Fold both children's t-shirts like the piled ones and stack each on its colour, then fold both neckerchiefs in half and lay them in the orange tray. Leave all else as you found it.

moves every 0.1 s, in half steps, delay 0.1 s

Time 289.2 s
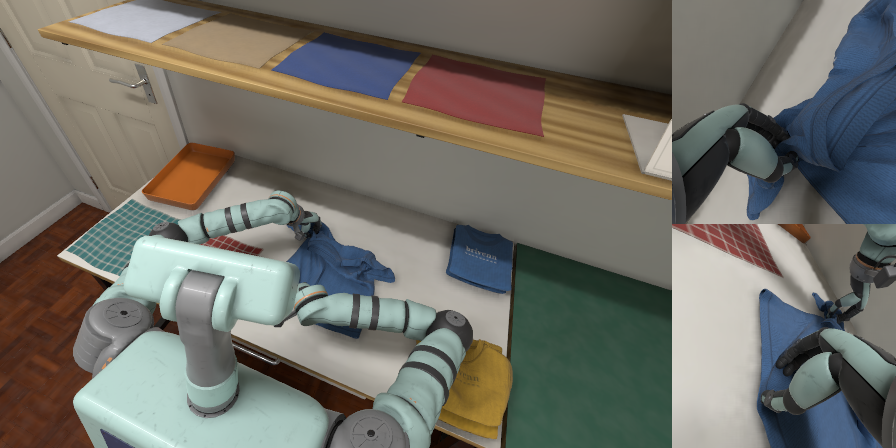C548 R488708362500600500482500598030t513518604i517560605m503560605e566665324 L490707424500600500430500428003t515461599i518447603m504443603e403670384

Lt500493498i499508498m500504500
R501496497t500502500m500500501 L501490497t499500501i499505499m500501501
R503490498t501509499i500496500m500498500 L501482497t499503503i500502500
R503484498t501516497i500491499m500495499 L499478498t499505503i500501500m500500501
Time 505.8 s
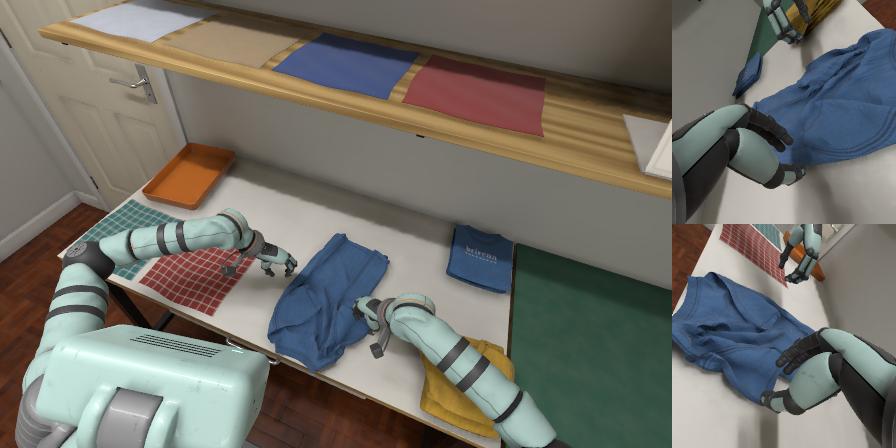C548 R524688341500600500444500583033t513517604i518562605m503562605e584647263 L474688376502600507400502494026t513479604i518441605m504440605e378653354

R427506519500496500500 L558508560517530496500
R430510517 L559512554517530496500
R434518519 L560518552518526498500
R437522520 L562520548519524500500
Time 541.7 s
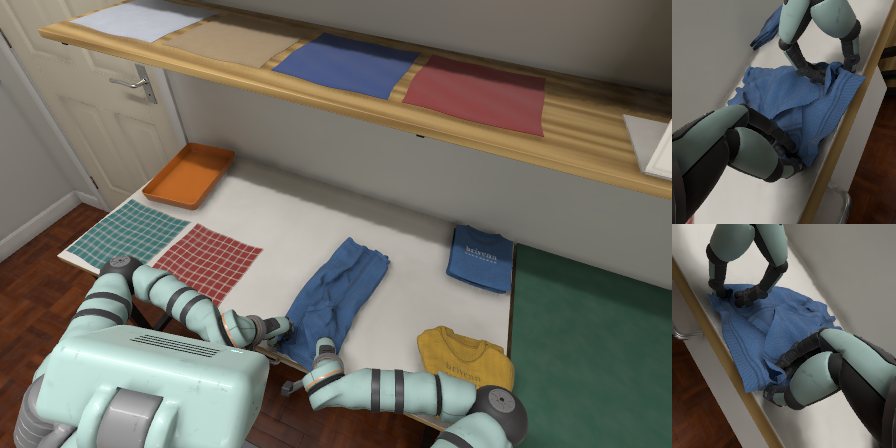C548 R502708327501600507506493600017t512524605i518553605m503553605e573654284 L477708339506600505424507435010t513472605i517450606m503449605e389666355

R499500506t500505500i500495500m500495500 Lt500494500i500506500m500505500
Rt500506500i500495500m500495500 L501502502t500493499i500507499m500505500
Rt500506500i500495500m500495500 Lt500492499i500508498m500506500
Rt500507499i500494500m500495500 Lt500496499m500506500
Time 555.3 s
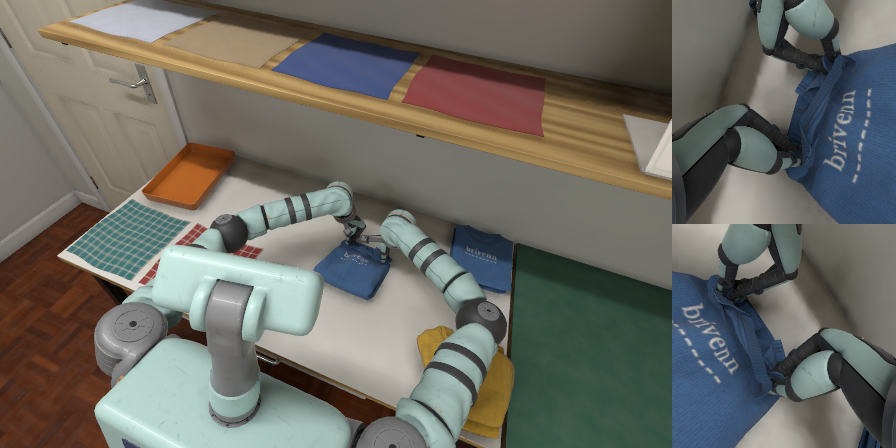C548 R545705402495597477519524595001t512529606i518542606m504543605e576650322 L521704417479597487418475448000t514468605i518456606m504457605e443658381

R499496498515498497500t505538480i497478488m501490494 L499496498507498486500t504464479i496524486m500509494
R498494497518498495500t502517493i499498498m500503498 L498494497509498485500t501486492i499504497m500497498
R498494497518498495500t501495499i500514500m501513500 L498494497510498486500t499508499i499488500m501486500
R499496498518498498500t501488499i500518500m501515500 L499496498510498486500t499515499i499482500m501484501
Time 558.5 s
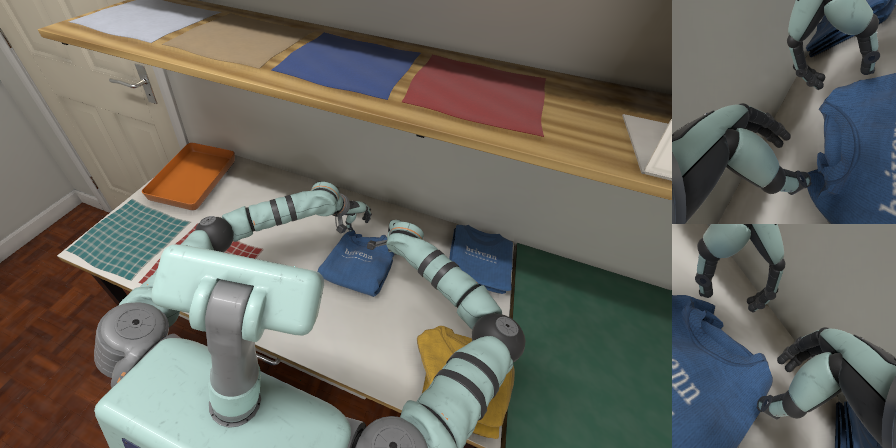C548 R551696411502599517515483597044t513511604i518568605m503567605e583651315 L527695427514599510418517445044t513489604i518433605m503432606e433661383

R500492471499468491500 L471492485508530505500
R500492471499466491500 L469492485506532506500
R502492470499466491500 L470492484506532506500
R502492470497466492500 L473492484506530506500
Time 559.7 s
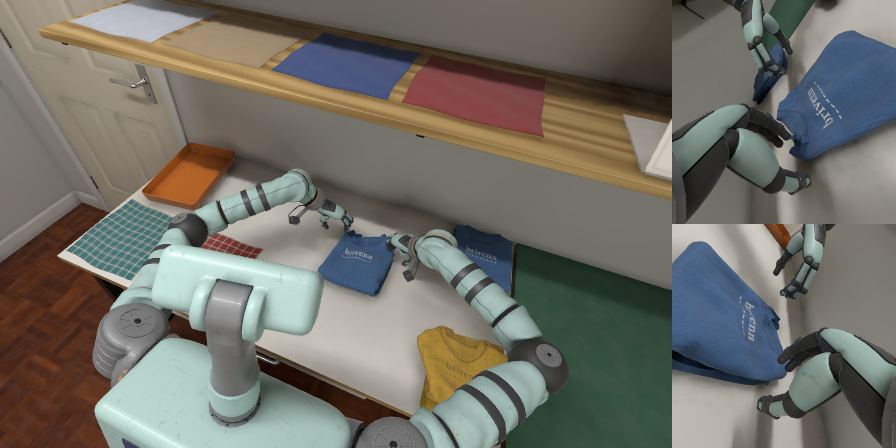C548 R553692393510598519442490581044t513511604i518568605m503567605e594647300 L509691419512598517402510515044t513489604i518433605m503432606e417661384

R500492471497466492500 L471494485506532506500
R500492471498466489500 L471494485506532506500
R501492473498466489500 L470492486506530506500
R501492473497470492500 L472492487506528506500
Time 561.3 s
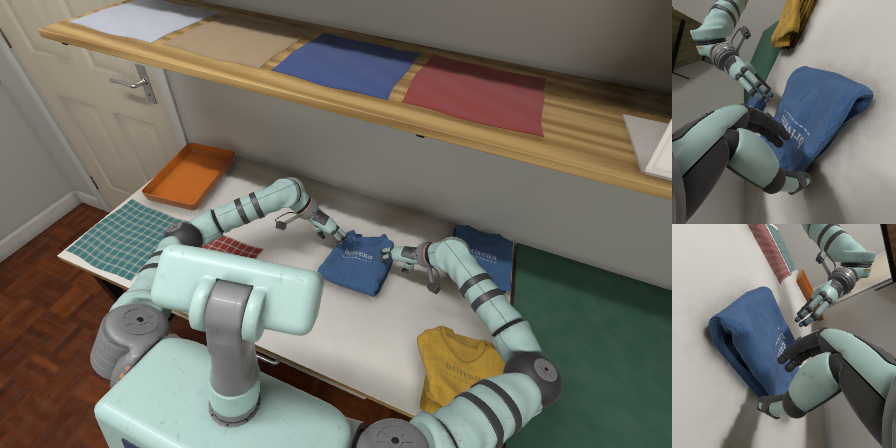C548 R550696389494596528411483541044t513511604i518568605m503567605e594655299 L507696410525596515411516544044t513489604i518433605m503432606e413668382

R492520510507494510500 L517520486495494489500
R495518503 L506518494499498496500
R494516499 L499516496
R496516498 L498516497
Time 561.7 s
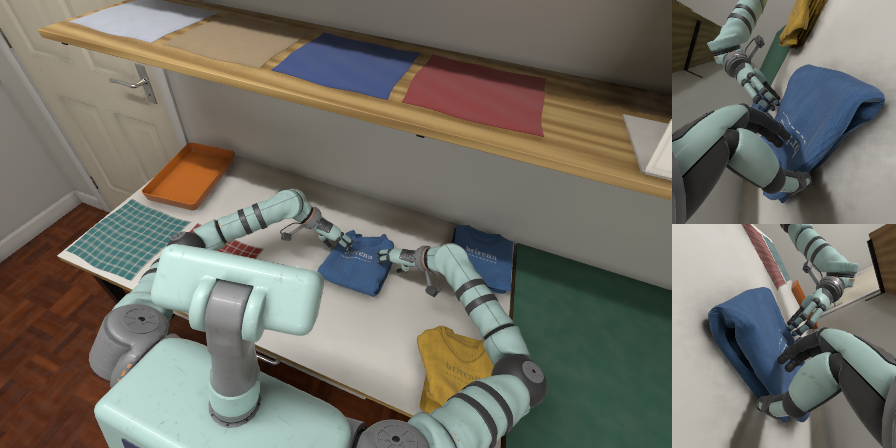C548 R548701391487594531410475537044t513511604i518568605m503567605e592663300 L511701408531594513411524540044t513489604i518433605m503432606e414674380

R499516498 L501516497
R499516498 L501516497
R497516499 L499516498
R496516498 L499514498
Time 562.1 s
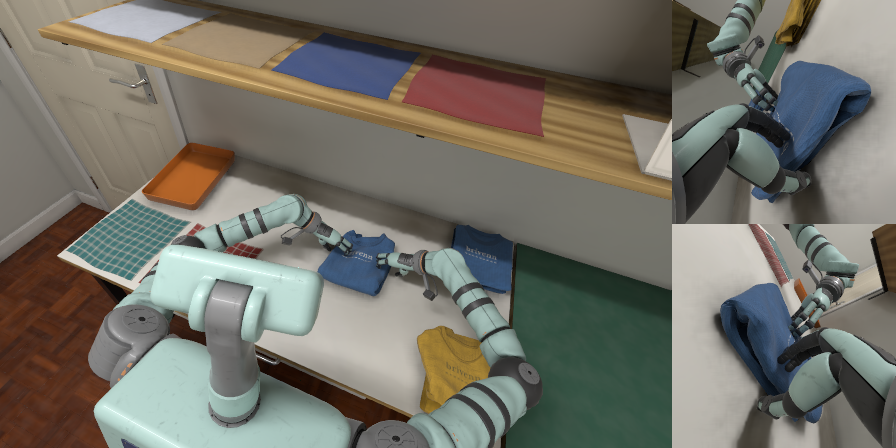C548 R548706392487594532411475537044t513511604i518568605m503567605e591665300 L511706408531594513412524540044t513489604i518433605m503432606e414677379

R496508498 L501508497
hold
hold
L500502500t501499500
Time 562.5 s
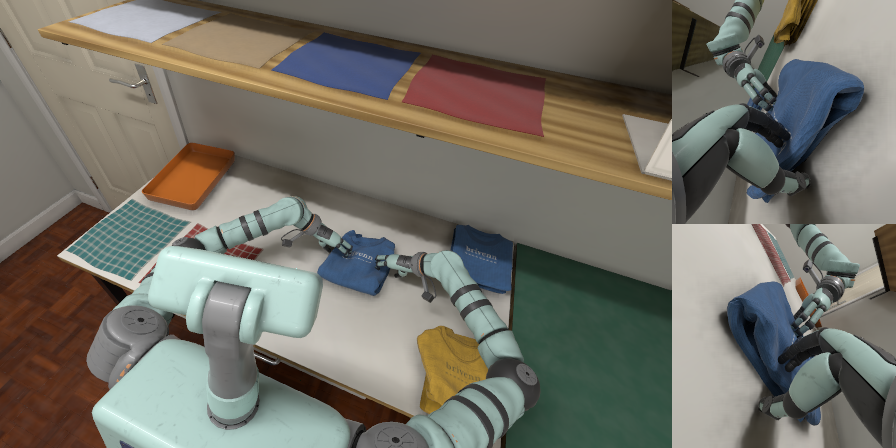C548 R548707391488594532410476537044t511511604i518568605m503567605e591666300 L511707408531594513411523540045t512490604i518433605m503432606e415678379

Rt502504500i500497500m500498500 Lt501496500i500503500m500503499
R498502501501500504500t501506500i500495500m500495500e499502506 L502502499498500497500t501494500i500505500m500506499
R496502501503500508500i500495500 L503502498497500492500m500505500
R494502502504500509500t501505500i500495500m500495500 L505502497496500491500t501495500i500505500m500504500
R494502502504498509500i500495500m500495500 L505502497496500491500i500505500m500504500
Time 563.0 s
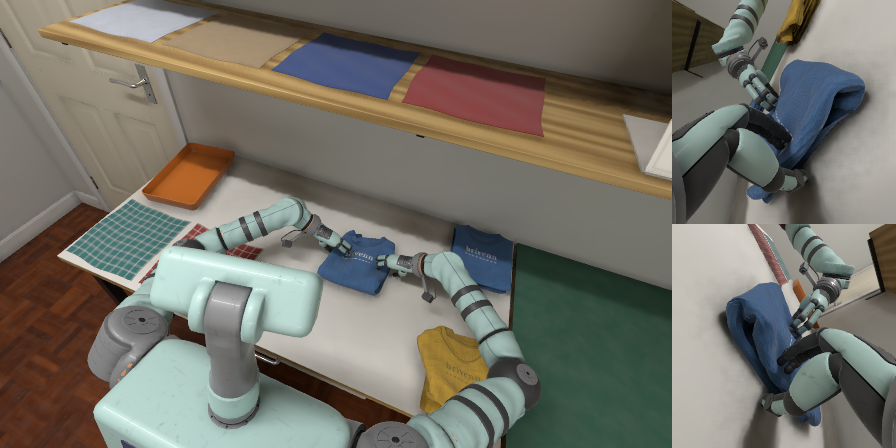C548 R548707392484593533411472537036t511516604i518564605m503563605e591667300 L512707408534593512412527540035t511485604i518437605m503437605e415679379

R494502502504500509500t502503501i500495500m500495500 L504502495496500491500t501497500i500505500m500505500
R494502502503500508500t502503501i500495500m500495500 L504500495496500491500t502497500i500505500m500505500
R494502502503500508500t502503501i500495500m500495500 L505500497496500491500i500505500m500505500
R493502500504500509500t502504500i500494500m500495500 L505500497496500491500t502497501i500505500m500505500
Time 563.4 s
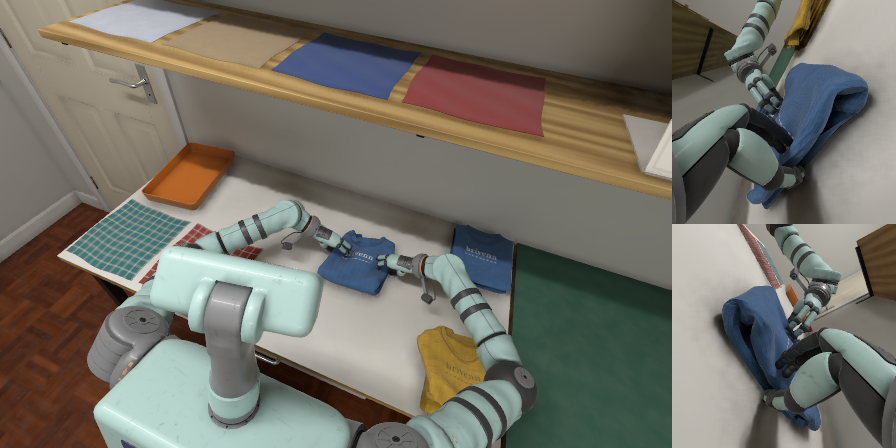C548 R546707392479591535413466536025t511520604i518558605m503557605e590669300 L513707407540591510414533539025t511481604i518443605m503443605e414682377

R493500500t501504500i500494500m500495500 L505500497i500505500m500505500
R491498501t501504500i500494500m500495500 L505498497t501497501i500505500m500505500
R491496501t501503500i500494499m500495500 L504498495t501496500i500505500m500505500
R494496502t501504500i500493499m500495500 L504498495t501495500i500506500m500505500
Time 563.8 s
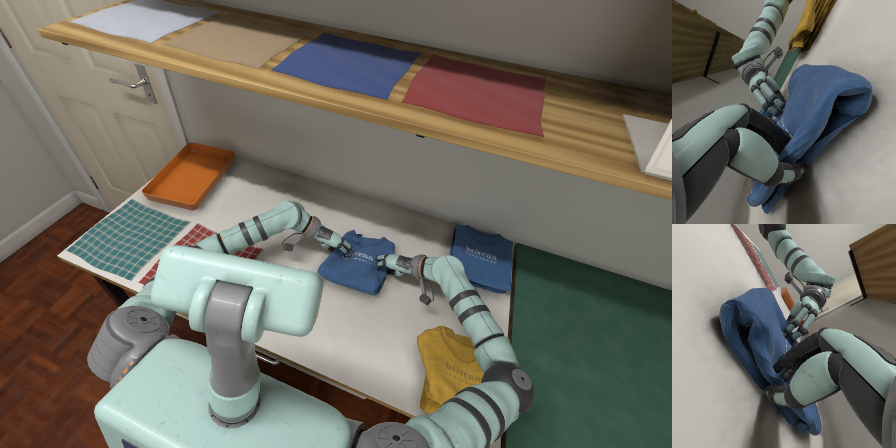C548 R545707393476590536414463536014t512525604i518552606m503550605e590671300 L514707407543590509415537538016t512477605i518448606m503449605e415683377

R496496501t501504500i500494500m500495500 L504496495t501495500i500506500m500505500
R494494499t500504500i500495500m500495500 L502494496t500495500i500507500m500505500
Rt500505500i500494500m500495500 L501496497t500494500i500507499m500505500
Rt500505500i500493499m500494500 Lt500494500i500509498m500506500
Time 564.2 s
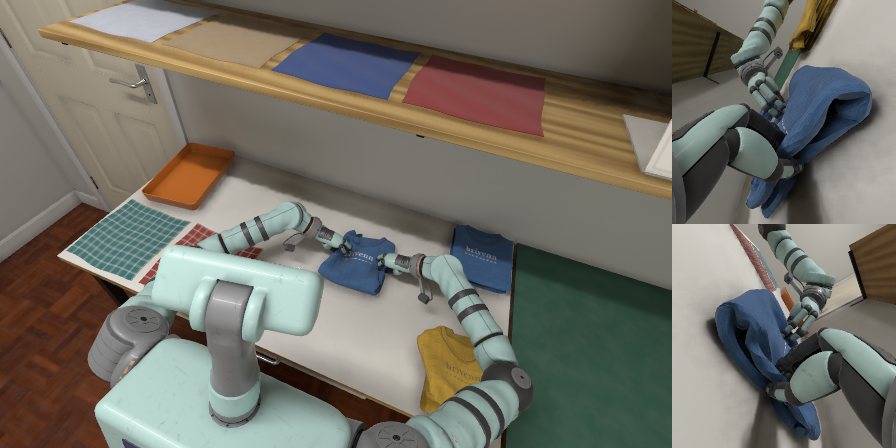C548 R544707393475590536414462535005t512528605i518546606m503545606e590671300 L515707406543590509415537538007t512473605i518453607m503455606e415683377

Rt500506500i500493498m500494500 Lt501492499m500506499
Rt500508499i500493498 Lt501494499i499504499m500502499
Rt502519493i499488495m501493496 Lt502478492i498514494m501507496
Rt504534484i497478489m502487492 Lt504465483i497524488m501512493
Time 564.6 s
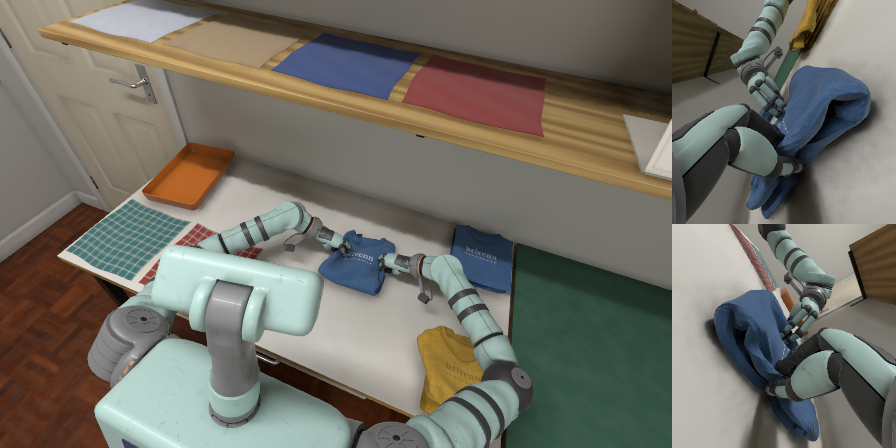C548 R544706393475590536414462536002t512528606i519543606m503542607e590671300 L515707406543590509415537538004t512473606i518455606m503457606e416683377

Rt506543473i494471482m503483489 Lt507457474i496530482m502516490
Rt506543473
Ri495471482
hold
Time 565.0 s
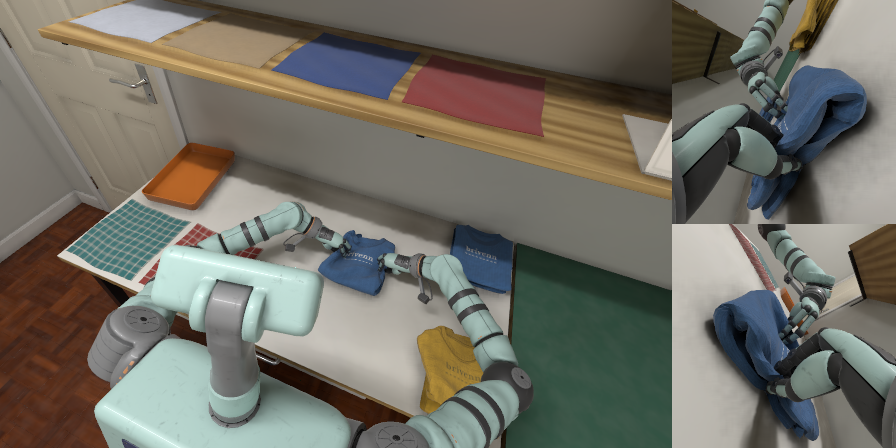C548 R544706393475590536414462536000t512530605i519543606m502542607e590671300 L515707406543590509415537538001t512471605i518457606m503457606e416683377

Rm503482489
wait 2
R499492498 L499492498t507458474
R499486498 L499486498
R499484498 L497482499
R499484498 L497482499
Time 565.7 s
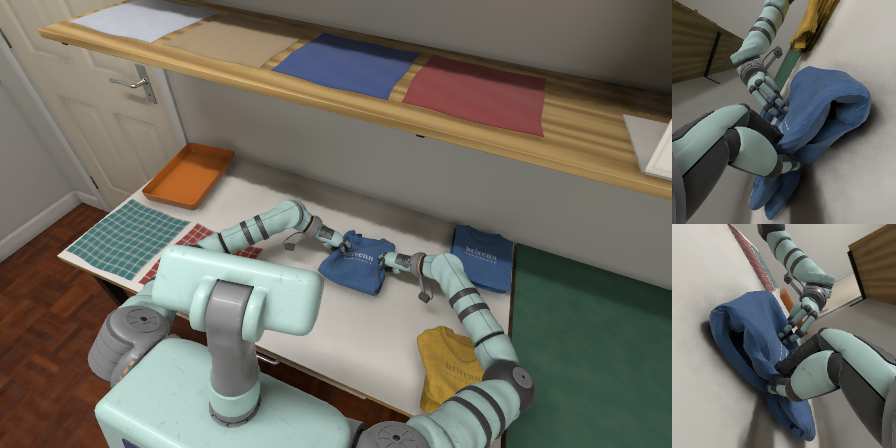C548 R544705393475590536414462536000t512530605i518543606m503542607e590670300 L515705406543590509415537538001t512471605i518457606m503457606e415682377

R499482498 L498482497
R501482497 L498482497
R501482497 L499482498
R499482498 L497482499
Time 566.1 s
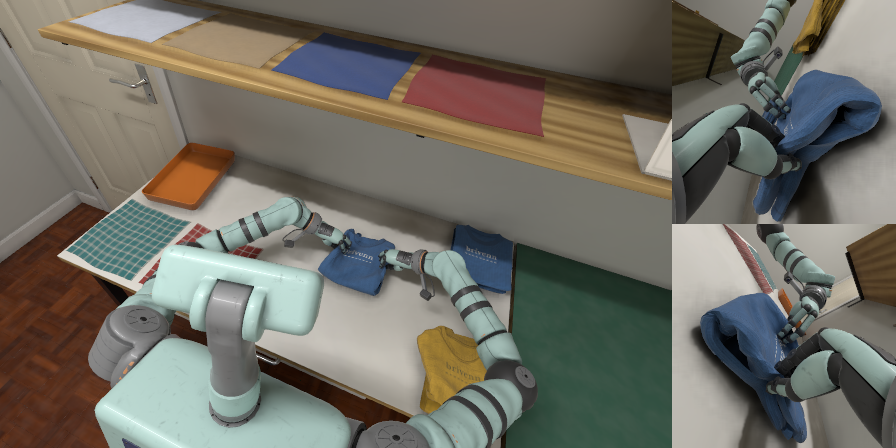C548 R544702393475590536414462536000t512530605i518543606m503542607e590669300 L515702406543590509415537538001t512471605i518457606m503457606e415681378

R499476498 L496476498
R499470496 L496470498
R499468496 L497468499500502500500e504478509
R501468497 L499468498
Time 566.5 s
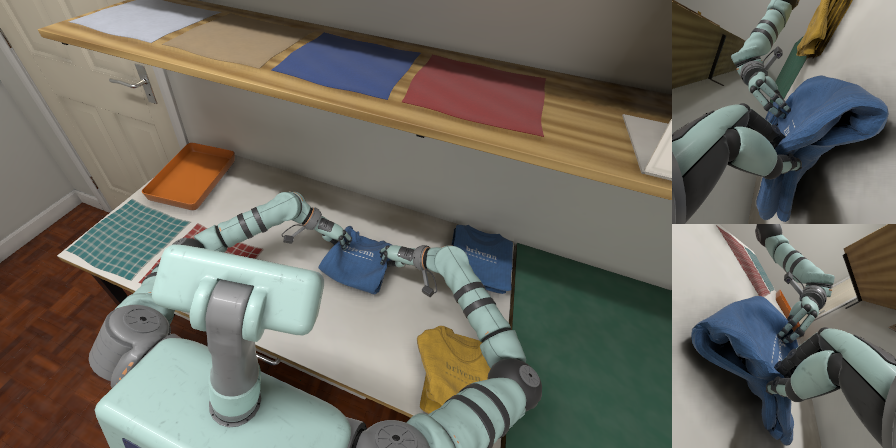C548 R545697393476590536414463536000t512530605i518543606m503542607e591666300 L515697406543590509415537539001t512471605i518457606m503457606e414679379

R501468497 L497468499
R499470498 L497470499
R499480498 L498480497
hold
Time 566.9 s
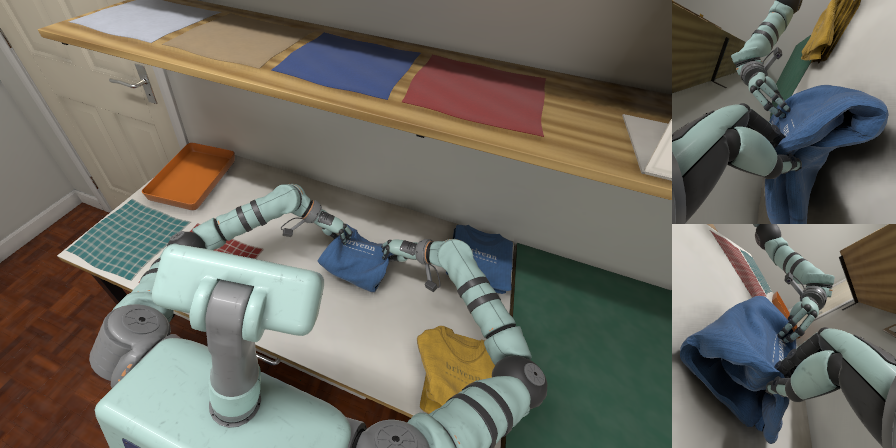C548 R545691393476590536414463536000t512530605i518543606m503542607e592663300 L515691407543590508415537539001t512471605i518457606m503457606e414674380

L499496498
hold
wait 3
R497496499
hold
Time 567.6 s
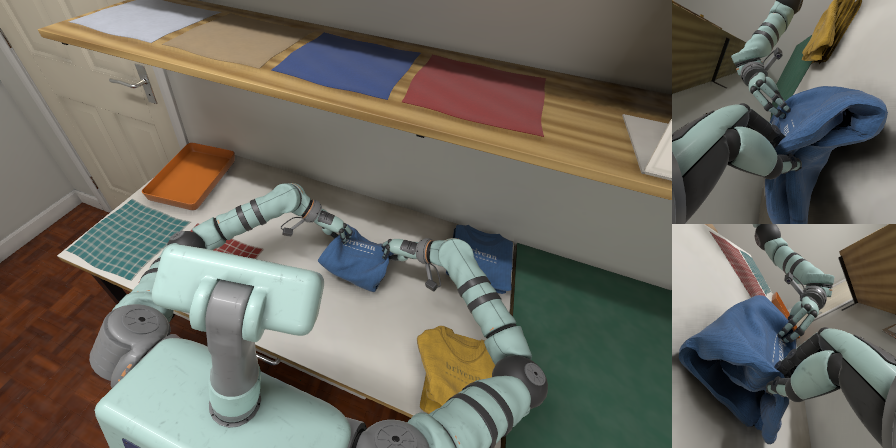C548 R545691393475590536414462536000t512530605i518543606m503542607e592663300 L515691407543590508416537539001t512471605i518457606m503457606e414674381

hold
hold
R498510497 L499510498
R496522498 L499522498
R497526499e493512504 L501526497
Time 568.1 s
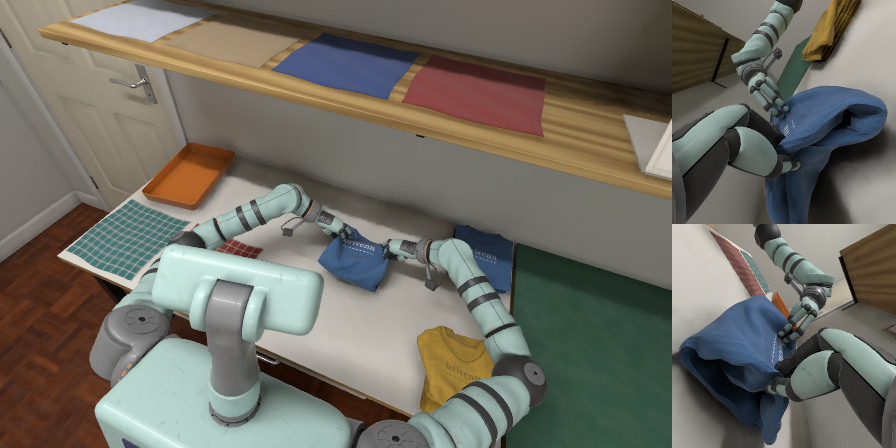C548 R545693393475590536414462535000t512530605i518543606m503542607e592664300 L515693407543590508416537539001t512471605i518457606m503457606e414675380

R499526498 L501526497
R498526497 L498526497
R496526498 L498526497
R497522499 L501522497
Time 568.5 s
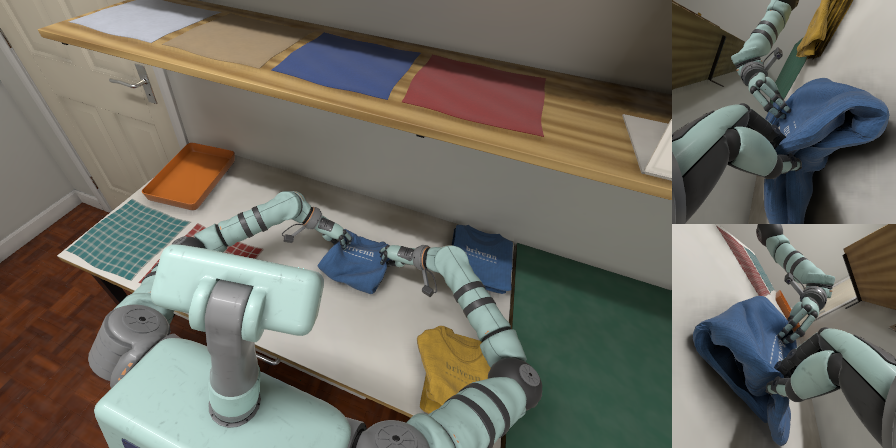C548 R544698393475590536414462535000t512530605i518543606m503542607e591666300 L515698406543590508416537539001t512471605i518457606m503457606e415678379

R497516499 L501516497
R496514498 L501514497
R496514498 L501512497
R497512499 L501514497
